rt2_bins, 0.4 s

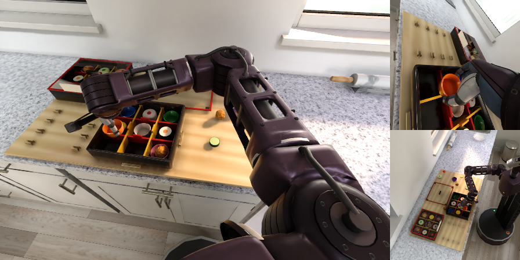R 523 -4 1024, 0 0 -100, 99 10 0, 35, tips 13 7 104, 13 72 106, 6 37 56, -8 34 50, -18 34 45. Base. Camera 116 -41 1420, 53 -32 -79, -52 -85 0

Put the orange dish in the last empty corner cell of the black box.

0 129 148 113 128 128 128 192 128 128 128 128 128 128 128 128 128 128 128 128 128 128 128 128 128 128
